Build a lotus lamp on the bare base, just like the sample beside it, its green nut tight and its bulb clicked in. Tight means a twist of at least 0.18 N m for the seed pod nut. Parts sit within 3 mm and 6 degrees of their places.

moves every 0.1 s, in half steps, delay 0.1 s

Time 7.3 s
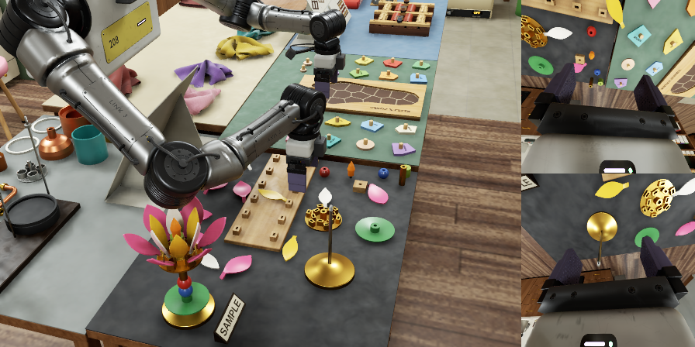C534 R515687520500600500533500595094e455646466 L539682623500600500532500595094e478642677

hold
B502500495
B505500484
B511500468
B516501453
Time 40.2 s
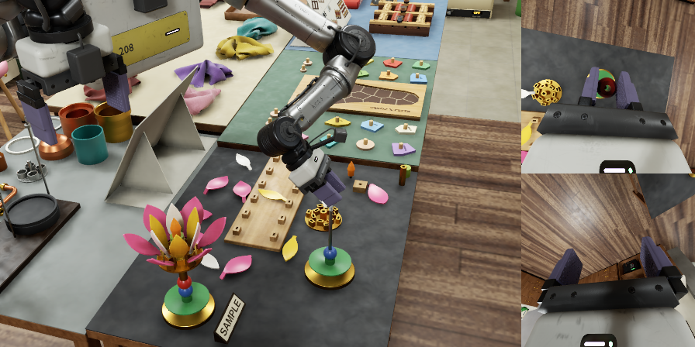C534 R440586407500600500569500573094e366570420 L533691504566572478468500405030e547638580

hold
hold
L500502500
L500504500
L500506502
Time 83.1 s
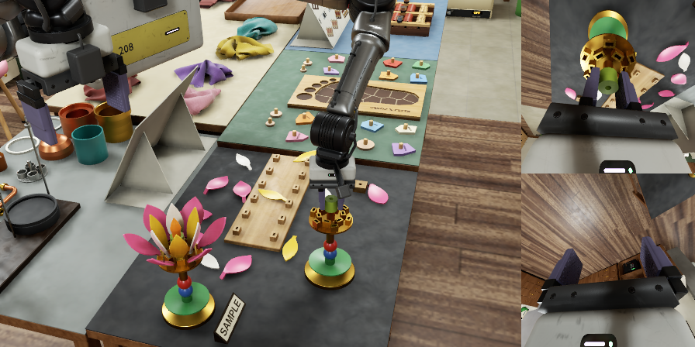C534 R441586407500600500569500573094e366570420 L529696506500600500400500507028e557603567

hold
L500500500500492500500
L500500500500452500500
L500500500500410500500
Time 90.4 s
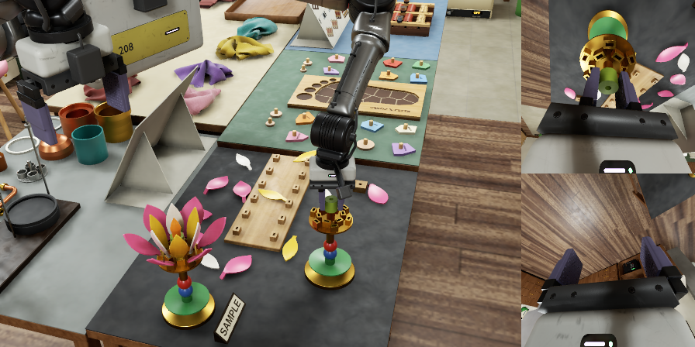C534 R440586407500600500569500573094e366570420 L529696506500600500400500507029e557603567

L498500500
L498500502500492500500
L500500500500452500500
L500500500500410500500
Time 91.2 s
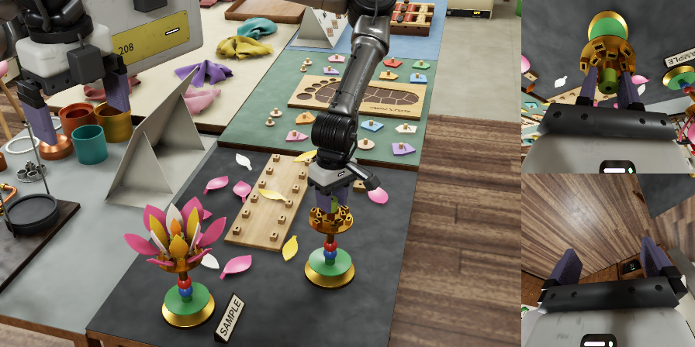C534 R441586407500600500569500573094e366570420 L530696506499600500431500427034e557608570

L500500500500386500500
L500500500500386500500
L500502500502388500500
L500502500502388500500e496520508
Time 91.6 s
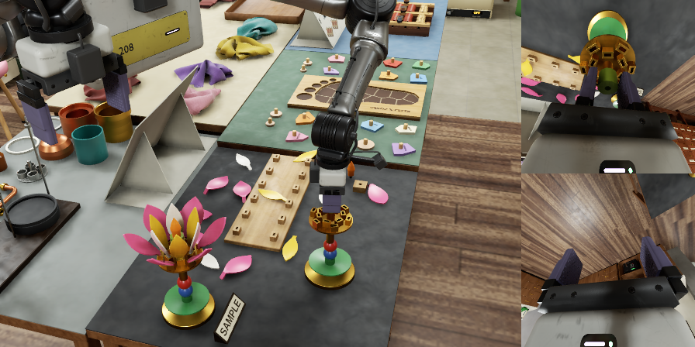C534 R441586407500600500569500573094e366570420 L530696506499600500510500401034e557613573

L500500500500388500500
L500500500500388500500
L500500500500388500500e496520510
L500500500500386500500
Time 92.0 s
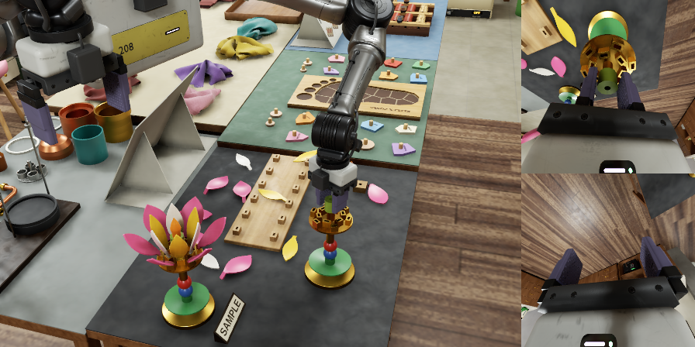C534 R441586407500600500569500573094e366570420 L530696506499600500581501442034e556617576

L500500500500386500500
L500500500502388500500e494524510
L500500500502388500500
L500500500500388500500e494520510
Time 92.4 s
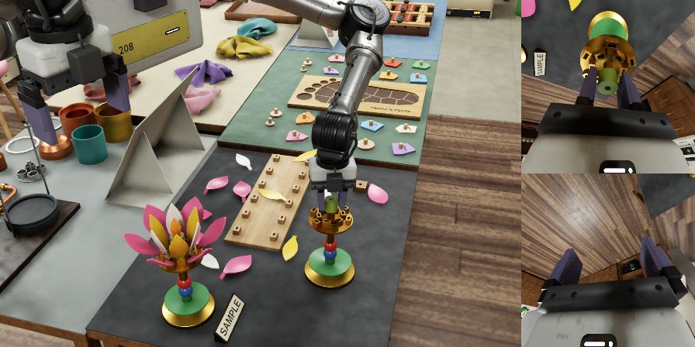C534 R440586407500600500569500573094e366570420 L530696506500600500597500523034e554623578

L500500500500388500500
L500500500500388500500
L500502500500388500500
L498500500500388500500e492522510
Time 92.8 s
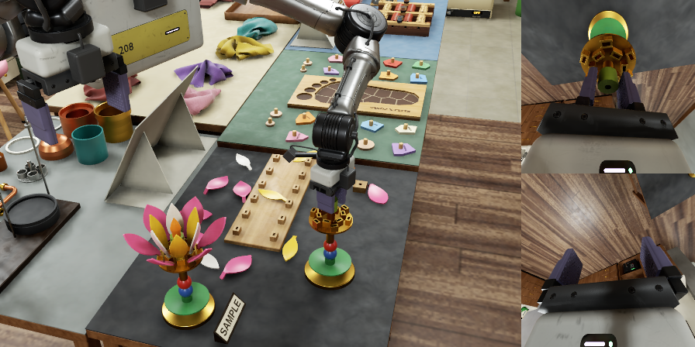C534 R441586407500600500569500573094e366570420 L530696506499600500547500588034e552628581

L500500500500386500500
L500500500500386500500
L500502500502386500500e488526508
L500500500502396500500
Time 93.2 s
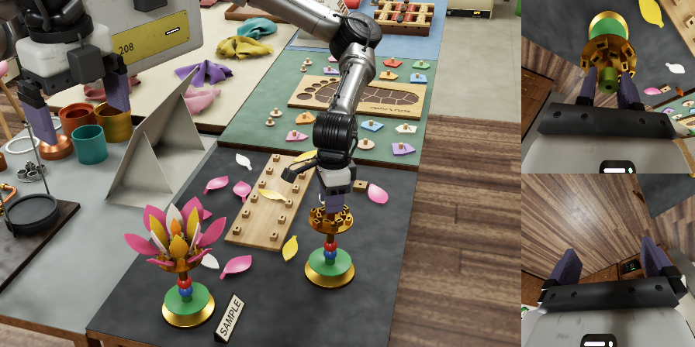C534 R441586407500600500569500573094e366570420 L530696506499600500464500593034e550633583

L500500500500436500500
L498500500500476500500
hold
hold
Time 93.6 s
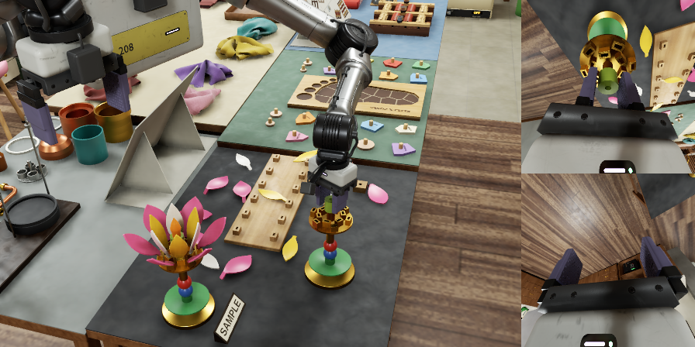C534 R441586407500600500569500573094e366570420 L529696506499600500430499572034e549636584

L502500500500502498490
hold
hold
hold
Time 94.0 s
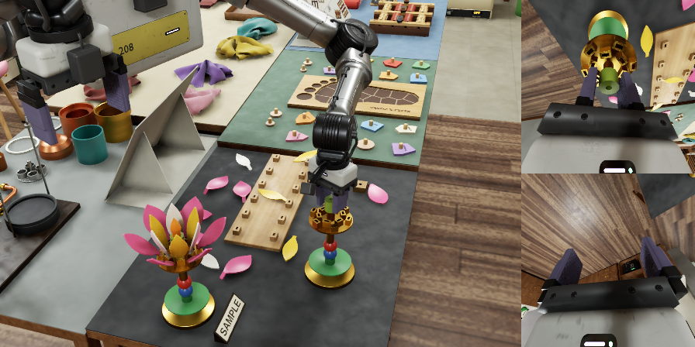C534 R441586407500600500569500573094e366570420 L530696506500600501431500572029e549636584

hold
hold
L500500498498508500500
L500500498498544500500
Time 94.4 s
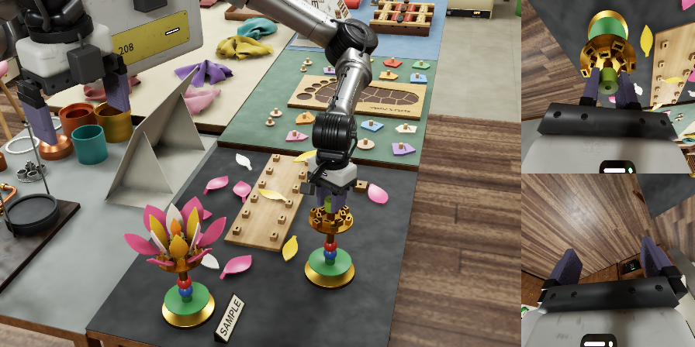C534 R441586407500600500569500573094e366570420 L530696506500600500433500574027e549635584

L500500498500582502500e512476492
L500500498500600500500
L500500500500606500500
L500500500500606500500
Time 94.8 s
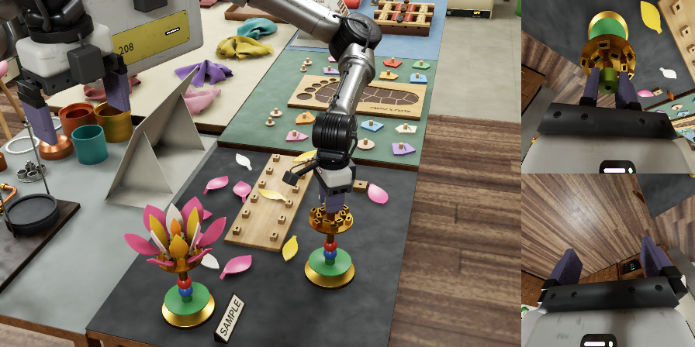C534 R441586407500600500569500573094e366570420 L530696506500600500495500600027e551631582

L500500500500604500500e512472488
L500500500500606500500
L500500500500606500500
L500500500500604500500
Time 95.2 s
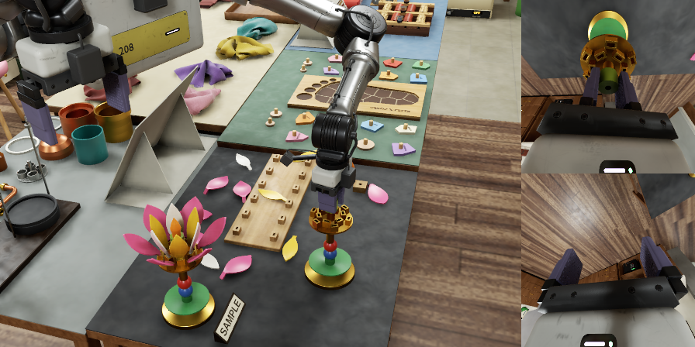C534 R441586407500600500569500573094e366570420 L530696506500600500568500573027e553625580

L500500500500604500500e508474488
L500500500500604500500
L500500500500606500500
L500500500500606500500
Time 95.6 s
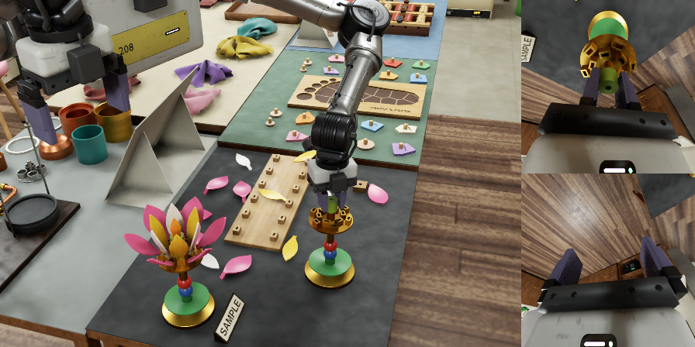C534 R441586407500600500569500573094e366570420 L529696506500600500600500503027e555621577

L500500500500604500500e506474488
L502500500500604500500
L502500500500604500500
L502500500500604500500
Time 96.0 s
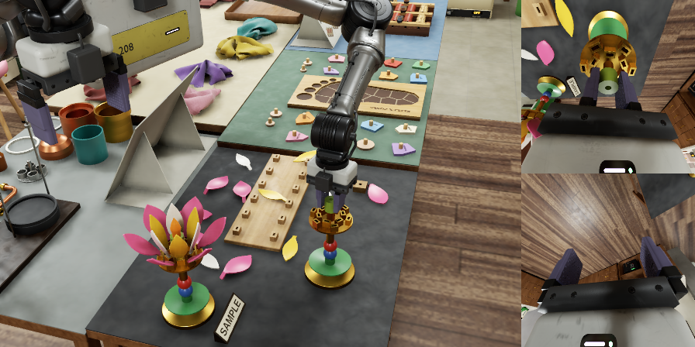C534 R440586407500600500569500573094e366570420 L529696506500600500573500432027e556616575

L502500500500606500500e504476488
L502500500500606500500
L502500500500604500500
L502500500500604500500
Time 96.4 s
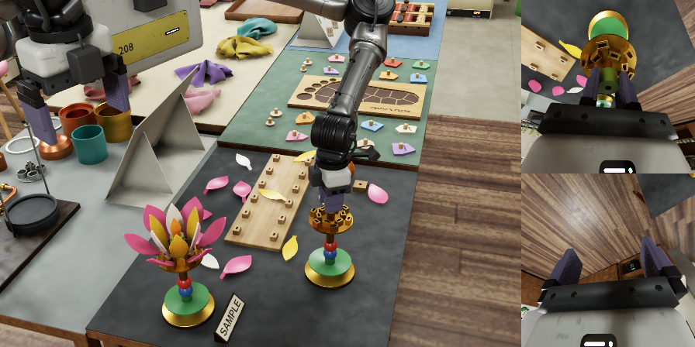C534 R440586407500600500569500573094e366570420 L529696506499600500502500400027e557612572

L502500500498606500500e502476486
L502500500498604500500
L502500500500604500500
L502500498500606500500
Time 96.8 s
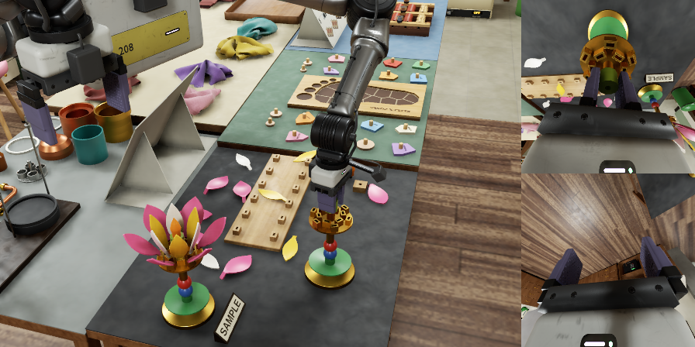C534 R440586407500600500569500573094e366570420 L529696506499600500431500428027e557607569

L502500498498606500500
L502500498498604500500e499480484
L502500498500596500500
R500500500 L502500498500560500500
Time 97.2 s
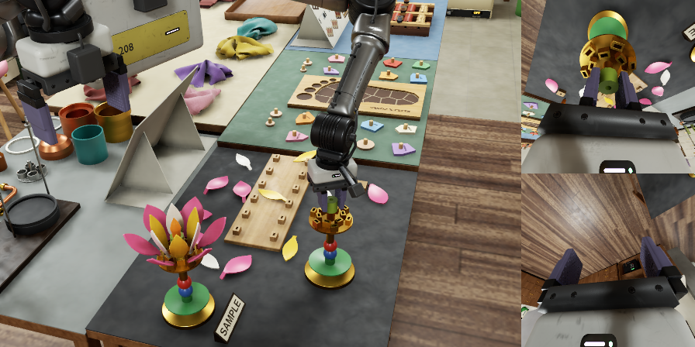C534 R441586407500600500568500573094e366570420 L529697506499600500400499497027e557603567

L502500498500522500500
hold
hold
L500500500500500500500
hold
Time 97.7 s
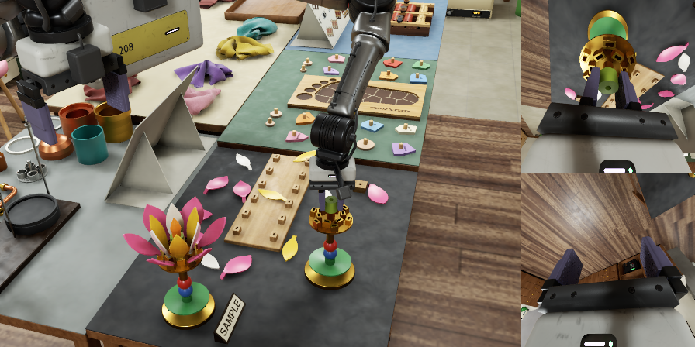C534 R440586407500600500569500573094e366570420 L529697506500600500400500507027e557603566

L502500500
hold
L500500500500500500500
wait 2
R502500502
L500500502500500500510
L500500502500500500507
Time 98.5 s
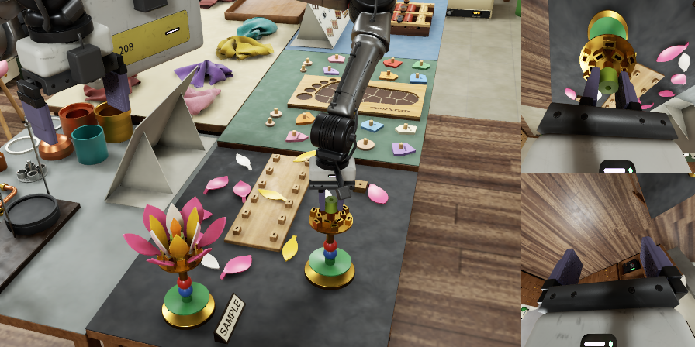C534 R441586408500600500569500573094e366570420 L529697506500600500400500507027e557603566

hold
hold
hold
hold
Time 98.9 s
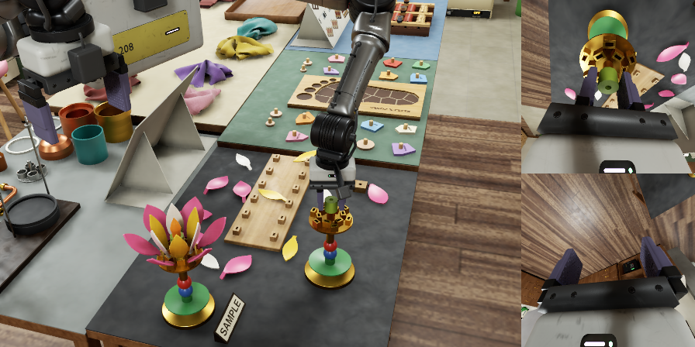C534 R441586408500600500569500573094e366570420 L529697506500600500400499507034e557603567

hold
L502500498500468500500
L500500496500422500500
L500500498500392500500
L500500500500384500500e500520512
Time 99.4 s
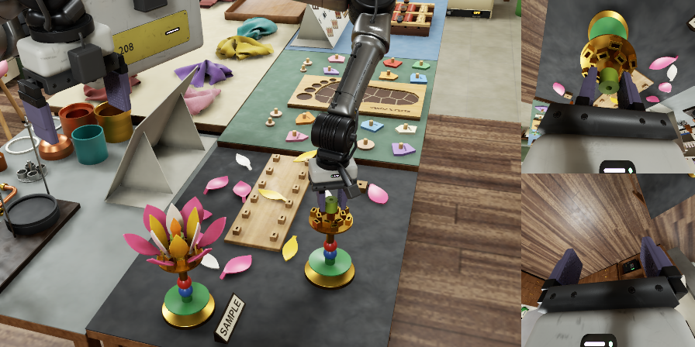C534 R441586408500600500569500573094e366570420 L529696506499600500405499469034e557606569

L500500500500384500500
L500500500500386500500
L500500500500384500500e500518512
L500500500502384500500
